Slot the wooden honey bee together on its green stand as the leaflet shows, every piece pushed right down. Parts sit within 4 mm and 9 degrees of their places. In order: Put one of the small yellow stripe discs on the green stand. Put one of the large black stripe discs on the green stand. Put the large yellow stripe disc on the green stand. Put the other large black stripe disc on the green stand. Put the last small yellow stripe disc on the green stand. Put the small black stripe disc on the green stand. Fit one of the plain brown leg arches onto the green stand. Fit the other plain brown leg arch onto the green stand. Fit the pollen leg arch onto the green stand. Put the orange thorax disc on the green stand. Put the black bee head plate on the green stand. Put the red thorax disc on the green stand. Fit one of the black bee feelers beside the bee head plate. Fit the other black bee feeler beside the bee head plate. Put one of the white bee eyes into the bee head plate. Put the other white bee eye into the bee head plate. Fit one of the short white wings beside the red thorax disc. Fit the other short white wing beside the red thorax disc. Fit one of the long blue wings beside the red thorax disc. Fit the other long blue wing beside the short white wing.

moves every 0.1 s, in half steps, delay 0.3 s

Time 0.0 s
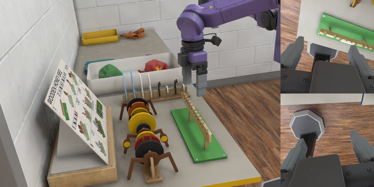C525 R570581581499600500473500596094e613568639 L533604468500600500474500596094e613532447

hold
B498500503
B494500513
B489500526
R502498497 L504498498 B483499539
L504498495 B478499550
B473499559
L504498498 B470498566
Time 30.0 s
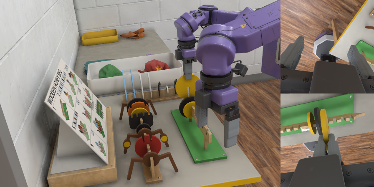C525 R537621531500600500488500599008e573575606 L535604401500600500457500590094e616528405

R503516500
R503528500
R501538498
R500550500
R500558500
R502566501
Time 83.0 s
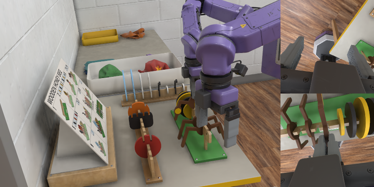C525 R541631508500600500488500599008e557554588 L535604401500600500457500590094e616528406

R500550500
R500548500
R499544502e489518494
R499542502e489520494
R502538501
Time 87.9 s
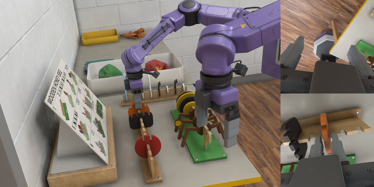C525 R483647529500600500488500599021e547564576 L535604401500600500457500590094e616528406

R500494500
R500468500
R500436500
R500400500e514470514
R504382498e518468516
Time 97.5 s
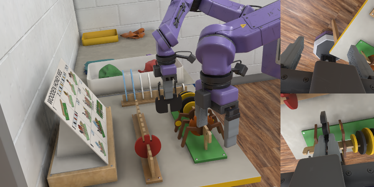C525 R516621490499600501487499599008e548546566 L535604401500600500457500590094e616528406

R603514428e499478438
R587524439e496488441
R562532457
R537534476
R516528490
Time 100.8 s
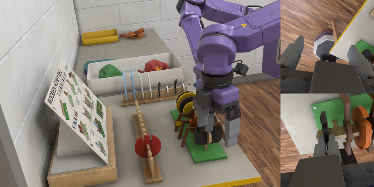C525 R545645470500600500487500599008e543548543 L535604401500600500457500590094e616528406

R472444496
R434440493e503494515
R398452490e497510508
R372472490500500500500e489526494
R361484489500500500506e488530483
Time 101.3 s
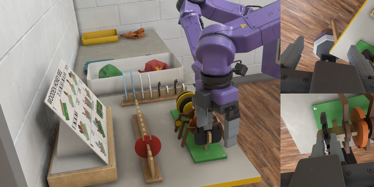C525 R543641470500600501487499599015e544546544 L535604401500600500457500590094e616528406

R359490488e487536472
R359494488499500502500e487540462
R361504489e487548452
R368520490e489558443
R392546491
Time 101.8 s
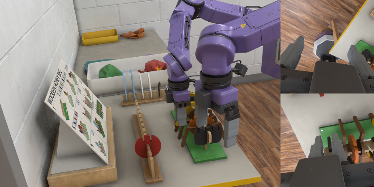C525 R519634468501600501487499599021e542551542 L535604401500600500457500590094e616528406

R424566496
R460566496
R481552498
R496534499
R498522499
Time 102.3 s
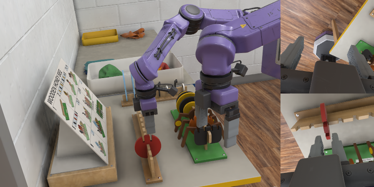C525 R494639465502600500487500599021e540563531 L535604401500600500457500590094e616528406

hold
R500506500
hold
hold
hold
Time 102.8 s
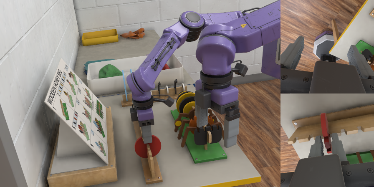C525 R492647465501600500487500599021e540567528 L535604401500600500457500590094e616528406

R500500500500500500479
hold
hold
hold
R500482500
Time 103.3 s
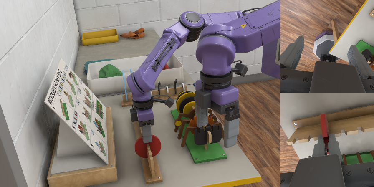C525 R492647465500600500487500599008e540567529 L535604401500600500457500590094e616528406

R500452500
R500416500e505462517
R502388501e506450515
R514380508e509440527
R533384523e511432550
R559410542e513432577
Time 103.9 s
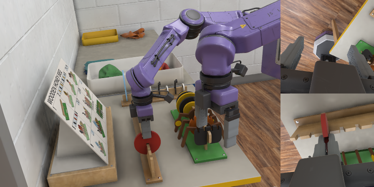C525 R491641465501600500487500599008e540564529 L535604401500600500457500590094e616528406

R584442559e516440599
R601476572e520452610
R610498577e524466614
R613508580e528476609
R614512578e531486606
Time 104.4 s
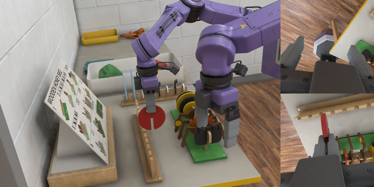C525 R499620471499600500487500599008e543551541 L535604401500600500457500590094e616528406

R614512578e534494601
R616514579e537502598
R607516575e536508590
R595516567e533514577
R574518551
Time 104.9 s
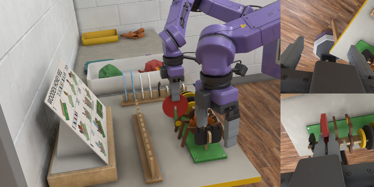C525 R521620487499600500487500599008e548545565 L535604401500600500457500590094e616528406

R552518534
R532516520
R515514510
R506510505
hold
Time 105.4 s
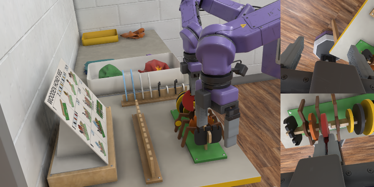C525 R539624500500600500487500599008e554548580 L535604401500600500457500590094e616528406

hold
hold
R498508499
R498518499501500498500
R498534499
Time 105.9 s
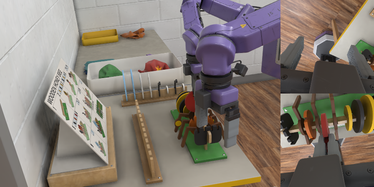C525 R541626502500600500487500599008e555549581 L535604401500600500457500590094e616528406

R500548500
R501558498e483526492
R501562498e483528492
R500554500
R502546501
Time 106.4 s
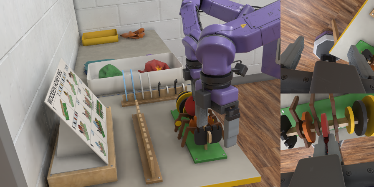C525 R541631501501600501488499599008e553549580 L535604401500600500457500590094e616528406

R500540500
R500534500
R502536501
R500538500
R500530500
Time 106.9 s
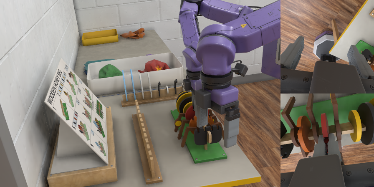C525 R541641501501600501487499599008e550554578 L535604401500600500457500590094e616528406

hold
hold
hold
hold
R500508500
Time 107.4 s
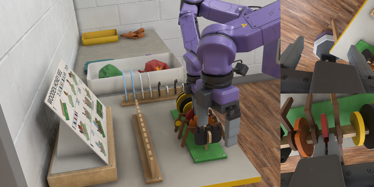C525 R541645501500600501487499599008e549555576 L535604401500600500457500590094e616528406

R500502500500500497510
R500502500500500497507
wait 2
R502492501
R500462503
R498434509500498500500e522484527
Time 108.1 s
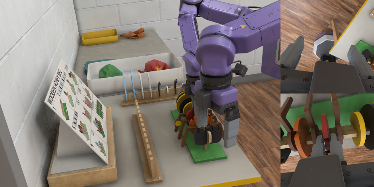C525 R541645501502600501487500599015e549555576 L535604401500600500457500590094e616528406

R495424532500488500500e536496554
R494434559500476500500e547518576
R492458583500464500500
R491480595500456500508
R492498601501452498500
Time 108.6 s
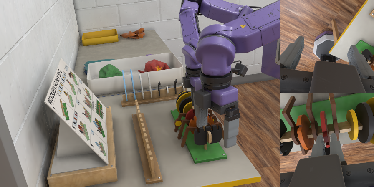C525 R541637503501600500486500599015e552553581 L535604400500600500457500590094e616528406

R492506601501450498500
R492510601503450500500
R492510601503450500500
R492512601503450500500
R490512599503450500500
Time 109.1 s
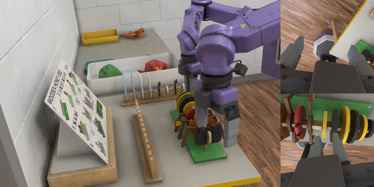C525 R539631522501600500457501590023e566566600 L535604401500600500457500590094e616528406

R489512601503450500500
R490512602503450500500
R490512602503450500500
R490510602503450500500
R490510602503450500500
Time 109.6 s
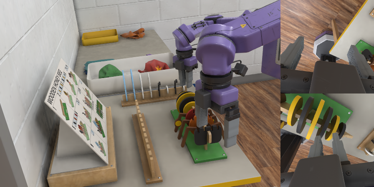C525 R536633542501600501428500570023e583589610 L535604401500600500457500590094e616528406

R489510604503450500500
R489512604503450500500
R490512602503450500500e545530492
R490512602503450500500e539516495
R489514601503450500500e536506500
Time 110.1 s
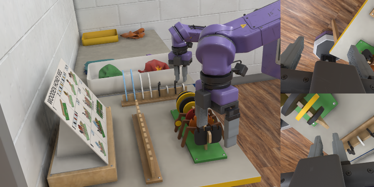C525 R534635563501600502408500540023e598603610 L535604401500600500457500590094e616528406

R490522599503450500500e531512496
R489532594501452498500e526518493
R491550579502464501500e523526487
R493562561502478501500e520524488
R496562537502488501500e519516492
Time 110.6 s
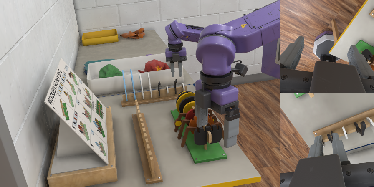C525 R531638584500600503400500505023e607607609 L535604401500600500457500590094e616528406

R499550520
R499536507
R500522503
R500512500
hold
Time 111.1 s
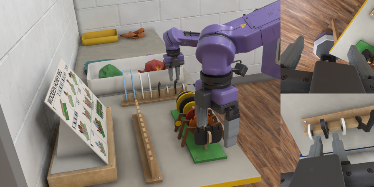C525 R529649596500600503401500487023e611611607 L535604401500600500457500590094e616528406

hold
hold
R500500500500502500477
hold
hold
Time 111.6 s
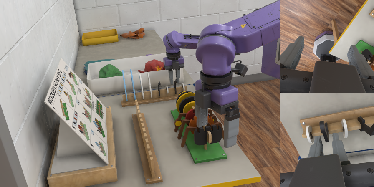C525 R529652596499600503401500487023e611612607 L535604401500600500457500590094e616528406

hold
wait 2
R500464500
R501426498
R502390488e484438530
R504378472e478430531
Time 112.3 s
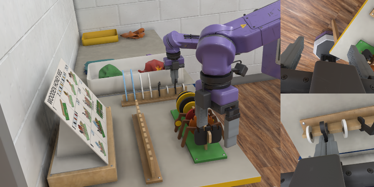C525 R529652596500600503401500488005e611612607 L535604401500600500457500590094e616528406

R509390438e473430527
R512412405e467432522
R516440377e464444517
R520460362
R522472357497500498500
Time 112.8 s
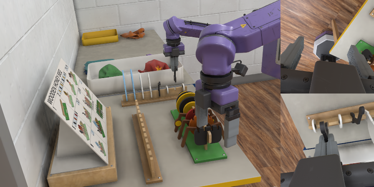C525 R530633592499600503401499488005e608601612 L535604401500600500457500590094e616528406

R523478355
R522480354
R522480354
R522480354
R522478354497500500500
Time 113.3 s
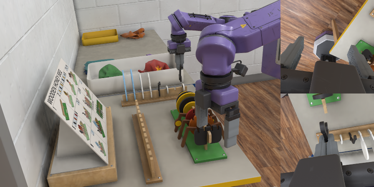C525 R534623565499600503401500488005e598589614 L535604401500600500457500590094e616528406

R520478355
R520478355496500499500
R520480355
R522480354
R522478354
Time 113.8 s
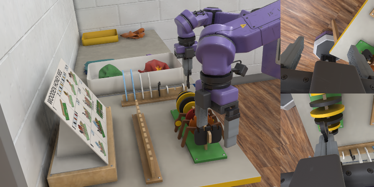C525 R538619535499600503401500487005e576576608 L535604401500600500457500590094e616528406

R522478354
R520478355e426436375
R520480352e436446368
R519492354494500501500e448460367
R519510360e458474370
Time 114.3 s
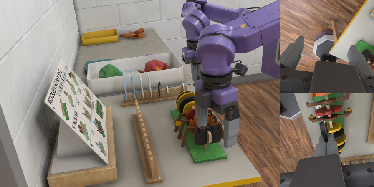C525 R543614505500600502401500487005e555560587 L535604401500600500457500590094e616528406

R514540389e467500394
R511566422e473522422
R504570460
R501558483
R498538496
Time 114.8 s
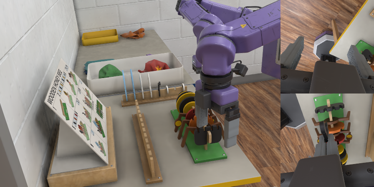C525 R548614477500600501401500487005e544552560 L535604401500600500457500590094e616528406

R500524500
hold
hold
hold
hold
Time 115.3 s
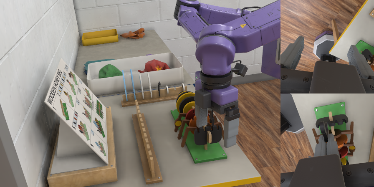C525 R548625472500600500401500487005e541556554 L535604401500600500457500590094e616528406

R498506499
R497514500500502500500
R497526500
R499532502
R500534500
R500534500e495520493
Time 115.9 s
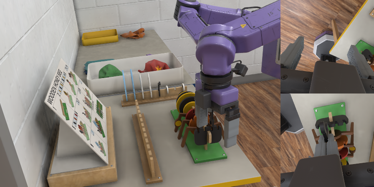C525 R548627472500600500401500487005e541557554 L535604401500600500457500590094e616528406

R500534500502500501500e494522498
R500534500
R500532500
R499528502
R499520502
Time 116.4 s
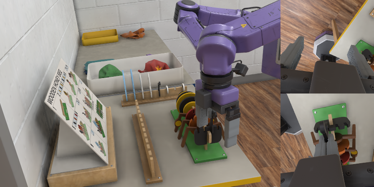C525 R548633471500600500401500488005e540560553 L535604401500600500457500590094e616528406

hold
hold
hold
R499508502
R499502502500500500510
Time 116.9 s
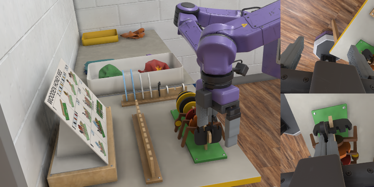C525 R548636471499600500401499488005e540562553 L535604401500600500457500590094e616528406

R499500502500500500508
R499498502500500500500
hold
R502492501
R500466503
R497438510
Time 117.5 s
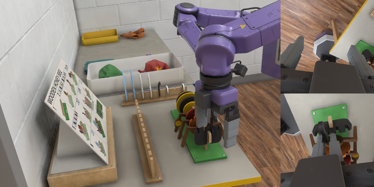C525 R548636472500600500401500488013e540562553 L535604401500600500457500590094e616528406

R486430543e517472552
R475440580e524490588
R467468612e533510616
R462490628501500498506e543524626
R460506634503500500500e551536622
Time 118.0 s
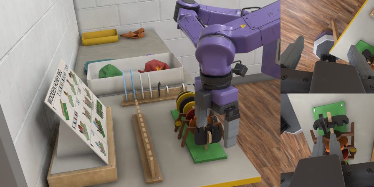C525 R547629474499600500401499488013e541558556 L535604400500600500457500590094e616528406

R460514634
R460516634
R461516635503500500500
R460514634
R461516635
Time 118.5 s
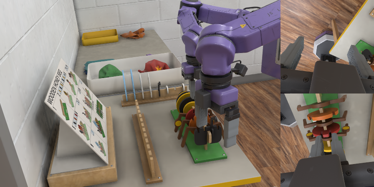C525 R539625499499600500401499488019e550562582 L535604401500600500457500590094e616528406

R460516634503500500500
R459516636
R459516636
R460516637504500501500
R460516637
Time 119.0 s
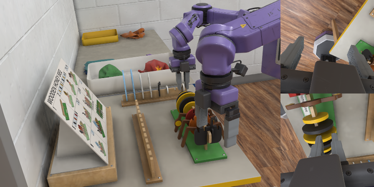C525 R530628526500600500401500488019e567572602 L535604401500600500457500590094e616528406

R459516636
R459516636503500500500
R459516636
R460518637503500500500e535514510
R460522634e525508507
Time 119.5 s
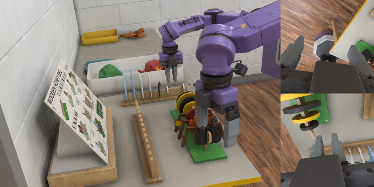C525 R521631554499600501401499488019e583581611 L535604401500600500457500590094e616528406

R462536631504500501500
R465552618
R475572590
R484580556
R493572528
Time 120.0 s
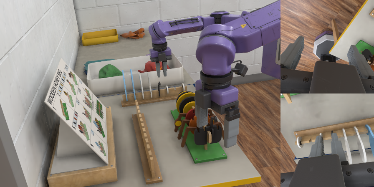C525 R512635581500600502401500488019e590584613 L535604401500600500457500590094e616528406

R497554513
R499534504
R502520501
R500510500
hold
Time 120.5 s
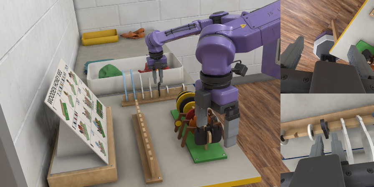C525 R508649593500600503401500488019e589585613 L535604401500600500457500590094e616528406

hold
hold
R500500500500500500481
hold
hold
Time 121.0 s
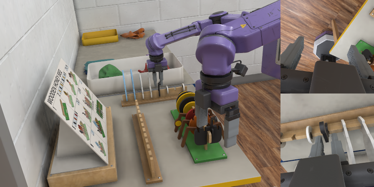C525 R508652593499600503401500488019e589585613 L535604401500600500457500590094e616528406

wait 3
R500466500
R501430496
R505398481
R510388462
R518402430
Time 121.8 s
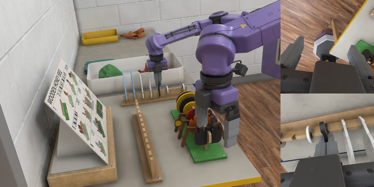C525 R508651593499600503401500488005e589585613 L535604401500600500457500590094e616528406

R526424400
R532450380
R535468367498500499500
R535478362
R535482362497500498500
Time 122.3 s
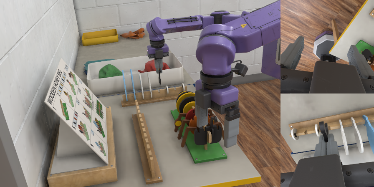C525 R511631584499600503401499488005e589583613 L535604401500600500457500590094e616528406

R538482362
R538482362
R537482361
R535480362
R535480362497500500500
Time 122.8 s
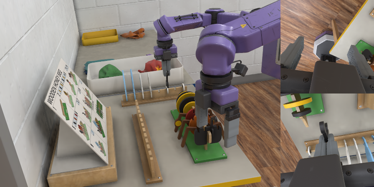C525 R518626556499600503401500488005e581579610 L535604401500600500457500590094e616528406

R537482363
R537482363
R535482362
R537480361
R537482361496500499500
